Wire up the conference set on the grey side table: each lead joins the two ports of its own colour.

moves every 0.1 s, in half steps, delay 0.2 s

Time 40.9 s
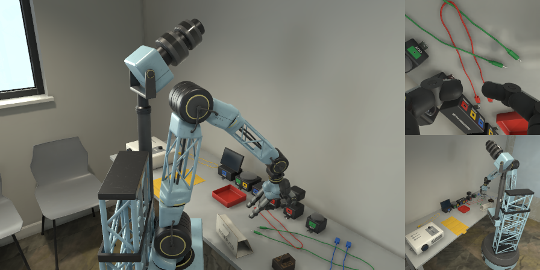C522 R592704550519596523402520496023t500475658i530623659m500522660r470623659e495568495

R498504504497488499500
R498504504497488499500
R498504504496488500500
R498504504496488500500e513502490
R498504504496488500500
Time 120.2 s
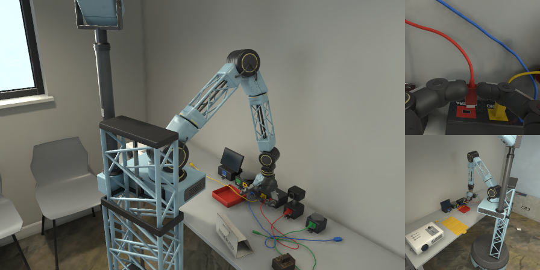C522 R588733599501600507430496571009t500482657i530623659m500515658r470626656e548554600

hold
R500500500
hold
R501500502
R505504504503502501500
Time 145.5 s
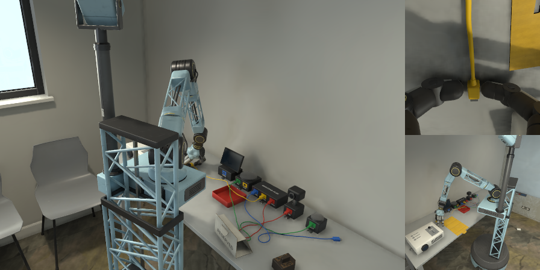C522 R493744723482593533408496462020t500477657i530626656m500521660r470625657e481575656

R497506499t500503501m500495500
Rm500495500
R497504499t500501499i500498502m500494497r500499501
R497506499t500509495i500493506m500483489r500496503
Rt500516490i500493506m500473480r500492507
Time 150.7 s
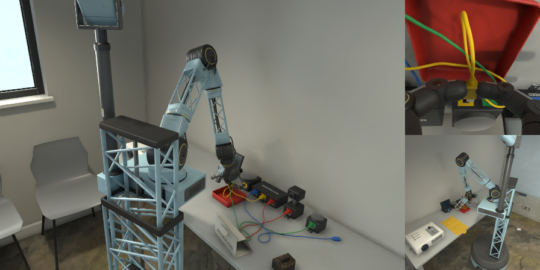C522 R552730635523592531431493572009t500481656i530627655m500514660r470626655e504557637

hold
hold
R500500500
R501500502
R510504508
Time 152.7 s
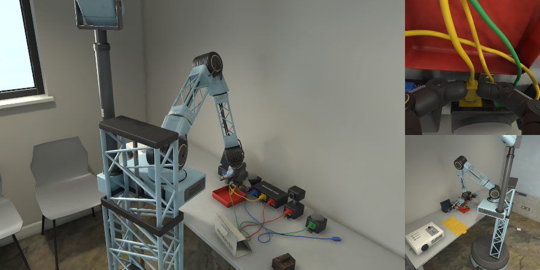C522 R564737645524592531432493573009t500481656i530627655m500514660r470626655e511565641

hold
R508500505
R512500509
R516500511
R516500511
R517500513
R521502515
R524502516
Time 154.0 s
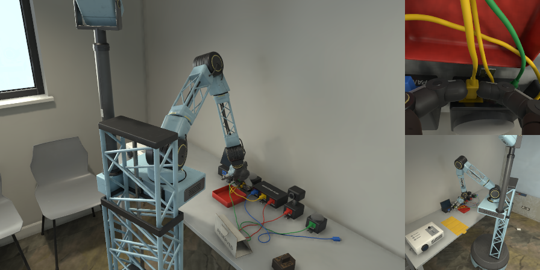C522 R566737647524592531432494573009t500482656i530627655m500514659r470626655e512565641

R503502501
Rr500494506
hold
Rr500496504
hold
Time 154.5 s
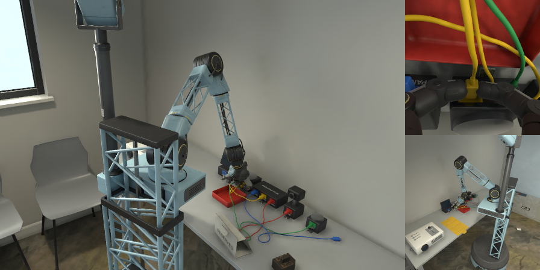C522 R566737647524592532432493573009t500482656i530626656m500514660r470625657e512565641

R503502498
R501502497
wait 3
R501502497t500498501i500499501m500505500r500501499
Rt500494502m500509500
Rt500489502m500515500
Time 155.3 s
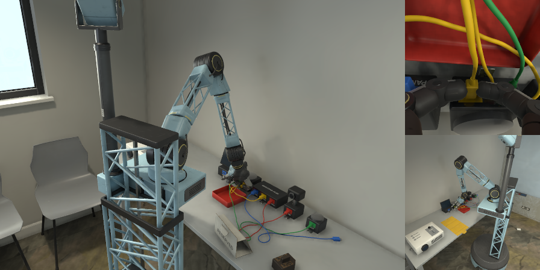C522 R566737647524592532432493572009t500481657i530626656m500514660r470624658e512564641

Rt500485503m500517500r500501499
Rt500491501m500515500
R500500500t500496500m500511500
Rt500501499m500506500
R500500500m500503500
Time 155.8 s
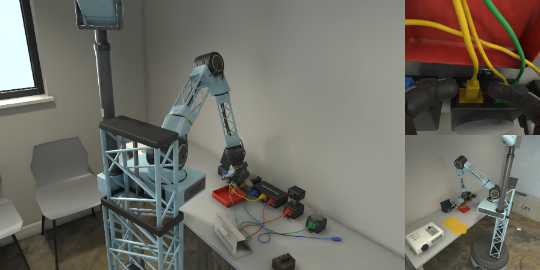C522 R566737647524592532432493573040t500469659i530625657m500532659r470625657e512564640

Rm500501501
R500500500m500499501
R498490497m500498502r500500499
R493476492m500497502
R490458480498502501500
R491442461499506503500m500496500r500505496
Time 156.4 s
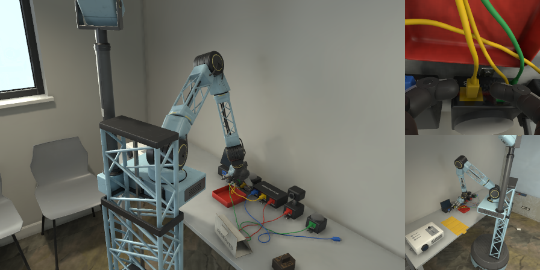C522 R566736646524592531432493573039t500470658i530625657m500532660r470623659e512563640

R501432439499512503500r500505496
R511428417498516504500
R522430401497520502500
R532436393496524498500
R537448390495526496500
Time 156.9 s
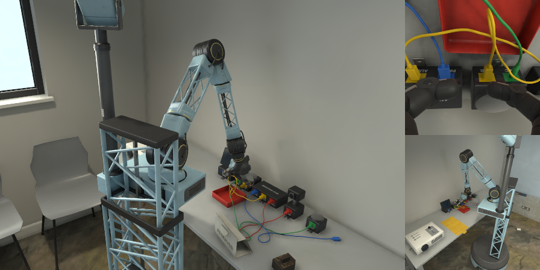C522 R566720632525593528438493578035t500470658i530625657m500529661r470624657e511548625

R540458392494528494500
R548464390495530496500
R556470390498532497500e518482456
R559476388498532497500e529486455
R560482390499532498500e537492452
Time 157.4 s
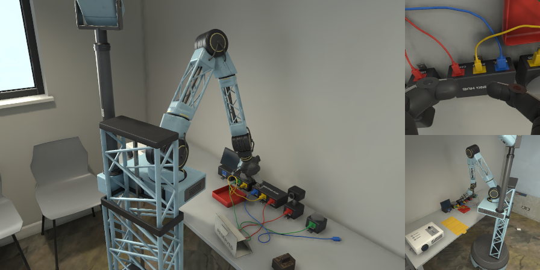C522 R577708604534592519459497591035t500470658i530625657m500528661r470625657e513536608

R563484390499532498500e543492447
R565486391501532497500e544498448
R568488392501534497500e546502449
R569492394502534496500e547506451
R573494396502532496500e550510451
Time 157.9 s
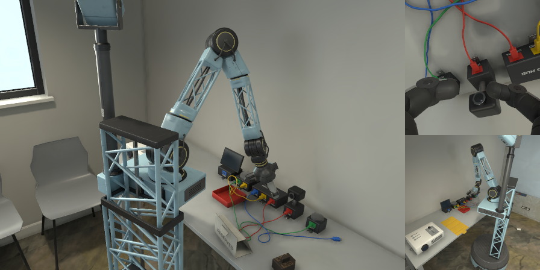C522 R593703576539592509486497599035t500470658i530625657m500528661r470625657e523534594

R577498398503530498500e554514449
R573502412504528500500e552516450
R562504433504522502500e543514456
R553504452503516505500e536512462
R548504460502514508500e532512464
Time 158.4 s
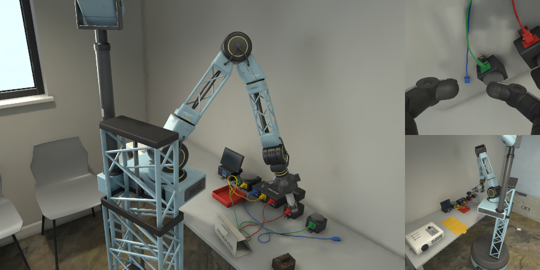C522 R612703551541591501513493599035t500470658i530625657m500528661r470625657e537536580

R544506464503512510500e531516470
R539508472503510510500e527520491
R534506480503508510500e528528520
R532508483503508510500e529538545
R534508482503506510500e531542549
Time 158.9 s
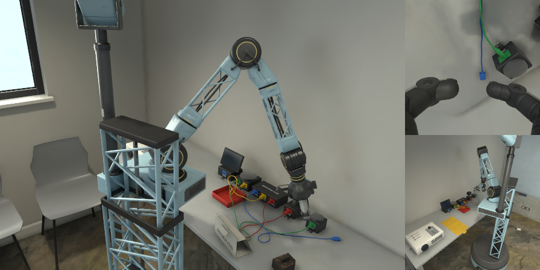C522 R623705542534594499524492597035t500470658i530625657m500528661r470625657e546540573

R540512481503508512500e538550545
R555518479503510517500e551562535
R568526481503512521500e562570519
R576534483503514524500e569576498
R579538488502514522500e570582493
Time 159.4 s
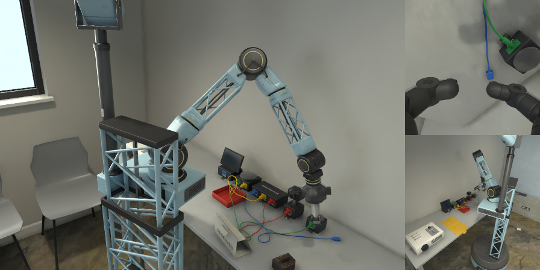C522 R634708537522598500532493594035t500470658i530625657m500528660r470625657e555552583

R580544497501514521500e568594501
R576550511500512516500
R565554519501508509500
R548548525499504503500
R530534524
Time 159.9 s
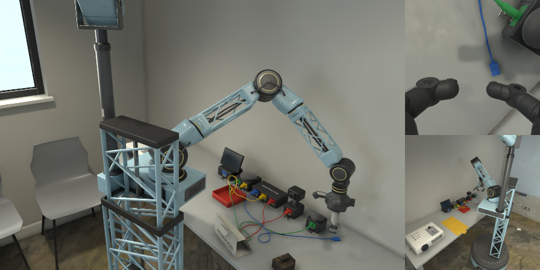C522 R653719537503600499543499590035t500470658i530625657m500528661r470625657e572575585

R515516514
R505504504501500497500
hold
hold
hold
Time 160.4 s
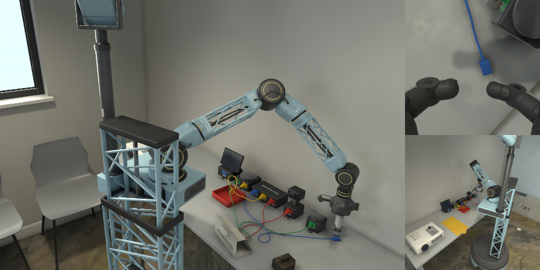C522 R659726540503600499545500590035t500470658i530625657m500528661r470625657e577585587

R501514506
R503528512502498499500
R505542520502496499500
R505544520502496499500
R505548520e513528499
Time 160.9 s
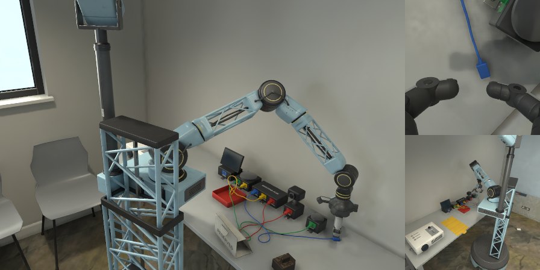C522 R659729542504600500544499590035t500470658i530625657m500528660r470625657e578587588

R505550516499496498500e514528496
R502548511
R500540507
R499530503502500499500
R500524500
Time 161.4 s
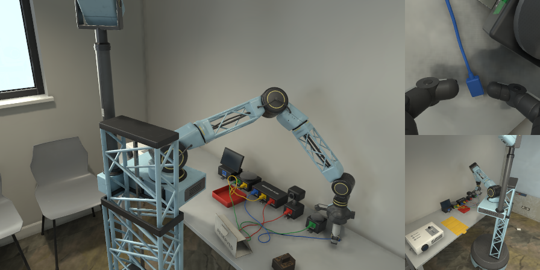C522 R660742546504600500541499591035t500470658i530625657m500528660r470625657e581594588

hold
R501508502
Rt500499501
hold
Rm500498500
Rt500503501m500495500
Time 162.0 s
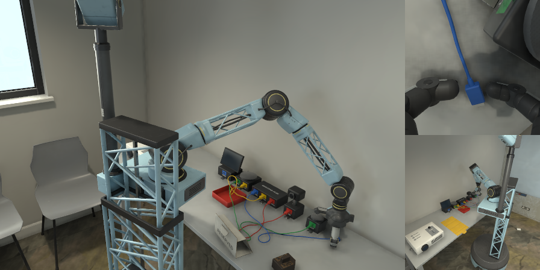C522 R661745546504600500541498591034t500471657i530625657m500528660r470625657e582597587

R500508500t500504501
Rm500495500
R499506503m500496500
R499508503t500502501m500496501
Rt500502501m500496501
Rt500503501m500495500
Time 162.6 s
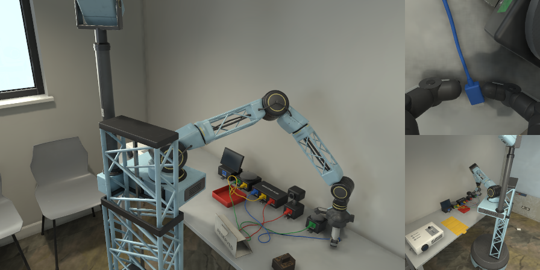C522 R661745546504600500541498591024t500474657i530625657m500521660r470625657e582597587

R499506503t500504501m500495500
Rt500499501m500500501
R499508503t500506497i500496503m500489494r500498502
Rt500513493i500493506m500478486r500494505
Rt500519490i500493506m500470479r500493506
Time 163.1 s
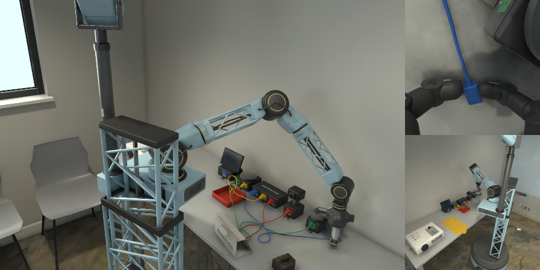C522 R661745546504600500541498591019t500476657i530625657m500518660r470625657e582597587

R498506501i500492506r500492506
Rt500519491i500492506m500471481r500492506
Rt500519491i500492506m500471481r500492506
Ri500492506r500492505
Rr500492505
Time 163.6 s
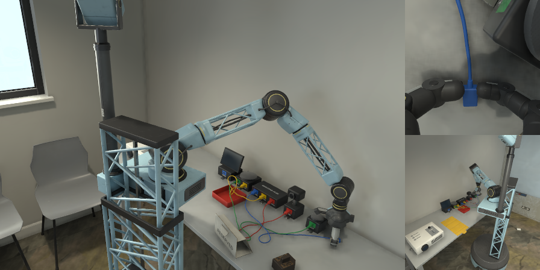C522 R661745546505600501541498591014t500478656i530618662m500515658r470616664e582597587

Ri500512490r500513489
Ri500516485r500517486
Ri500516485r500517486
Ri500507493
Ri500499502r500499500
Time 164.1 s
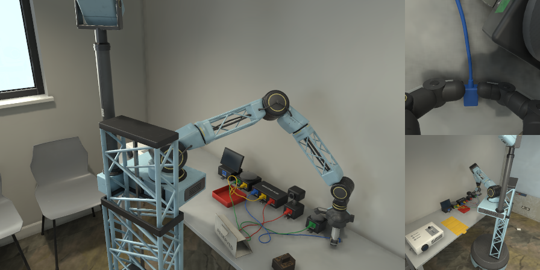C522 R661745546505600501541497591013t500479656i530627654m500515659r470626656e582597587

Ri500496505r500498502
Ri500495505r500498502
hold
hold
hold
R498482497
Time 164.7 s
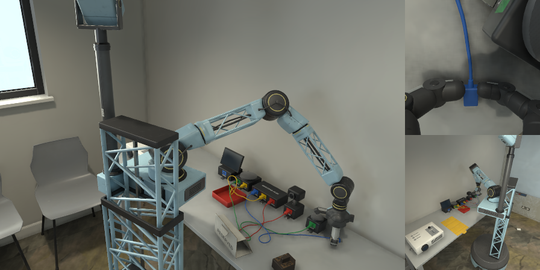C522 R661745546505600500541498591013t500479656i530626655m500515659r470625657e582597587

R496458493
R492430486
R481418476e474434492
R465418460500498496500e469418479
R449426446499494491500e464410470
R436438443496492486500e457402463
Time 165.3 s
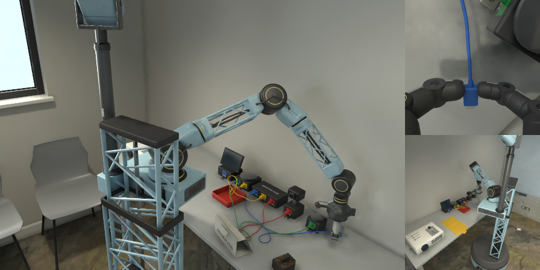C522 R659733543505600500541498591013t500478656i530626655m500515659r470625657e579588587

R430448449496492481500
R427458464494492478500
R426466481494492478500
R436478498494492482500
R449486507497494488500
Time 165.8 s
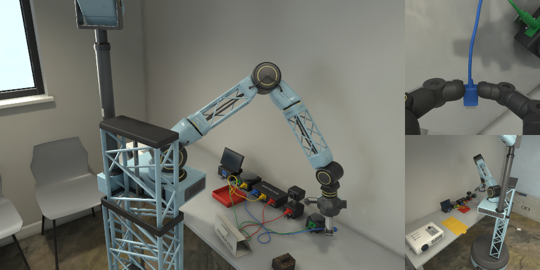C522 R644718531519598499535494594013t500478656i530626655m500515659r470625657e567563576

R458490511498494489500
R458492511497496490500e468458438
R462492511498496492500e472468445
R469496514500496496500e480478458
R471498515501496497500e486488492
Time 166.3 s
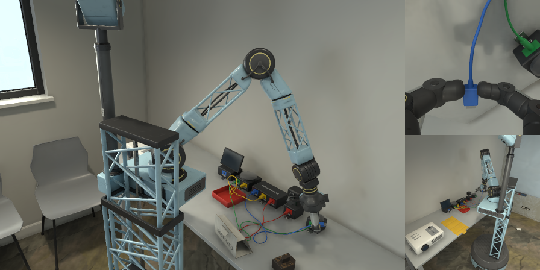C522 R631714532532595497528493596013t500478656i530626655m500515659r470625657e557547559

R474498515501496497500e490494529
R475498517498496497500e493498551
R475498517498496497500e492500553
R475498513500496496500e492500549
R471498517500496496500e488498542
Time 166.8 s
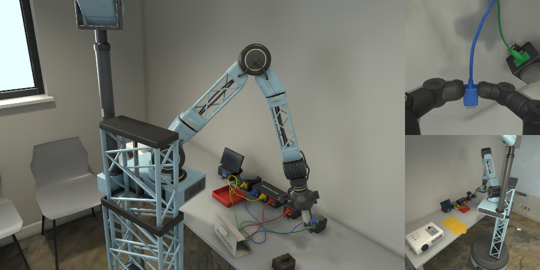C522 R624713536535593498525493597013t500478656i530626655m500515659r470625657e553544560

R453494538498492497500e476490549
R429494561497486499500e463484564
R419492579498482501500e455480569
R422492588499482503500e451480562
R430494590499482503500e452482552
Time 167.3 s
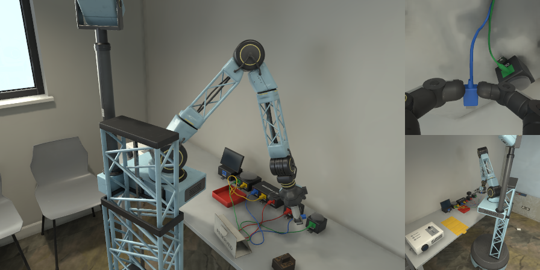C522 R613712544538592499518493598013t500478656i530626655m500515659r470625657e547542573

R433496594500482504500e453482547
R437496598502480503500e453484542
R440496599502480503500
R443496599502480503500
R447496602504480502500
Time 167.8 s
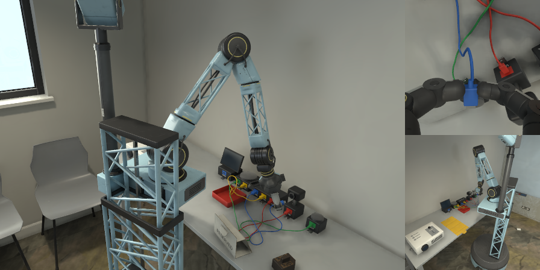C522 R595710567536593505502494600013t500478656i530626655m500515659r470625657e535537587

R447498602504480502500
R447498602504480502500
R443498599504480502500
R442498598504480502500
R440500599504480502500
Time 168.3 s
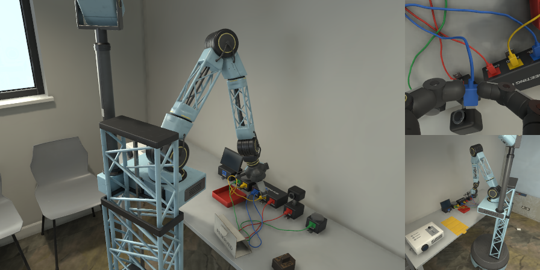C522 R580709593533594513485492598013t500478656i530626655m500515659r470625657e522534597

R439502597504480502500
R436504596504480502500
R435504594505480504500
R431504592505480504500
R430506590503482505500
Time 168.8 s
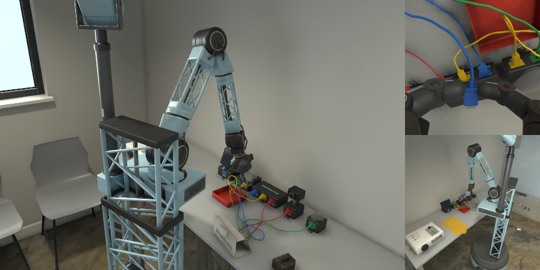C522 R564709618528594521468489594013t500478656i530626655m500515659r470625657e510533605

R428510590500482507500
R429514589496482509500
R438516579492484514500
R446518569489488516500
R453522565489490516500
